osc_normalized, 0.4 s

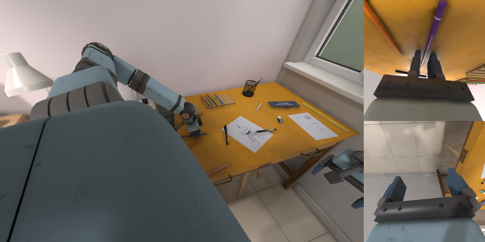R 588 52 182, 0 0 -100, 0 100 0, 94. L 410 532 18, 31 -9 -95, 27 96 0, 19. Camera 104 75 602, 32 67 -67, 90 -43 0

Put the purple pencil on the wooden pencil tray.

[0.000, 0.000, 0.000, 0.000, 0.000, 0.000, -1.00, 0.006, 0.000, 0.028, 0.000, 0.000, 0.000, 1.00]
